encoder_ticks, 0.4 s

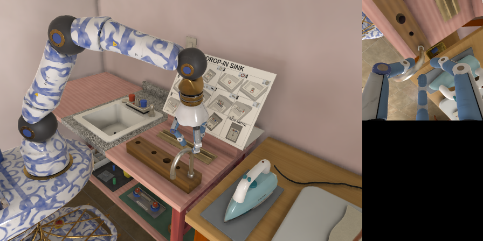R joints 59 23 -6 79 10 75 -3, 312 -437 910, 15 0 -99, 44 -90 7, 34, tips 0 -25 146, 22 12 146, -22 12 147. Torso joints 329. Base. Camera -183 -779 1340, 68 53 -51, 65 -76 6
2723,2305,1978,2944,2165,2906,2009,34,0,-25,146,22,12,146,-22,12,147,329,0,0,2048

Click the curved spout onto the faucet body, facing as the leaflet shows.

2722,2307,1978,2952,2166,2897,2008,34,0,-25,146,22,13,146,-21,12,146,329,0,0,2048
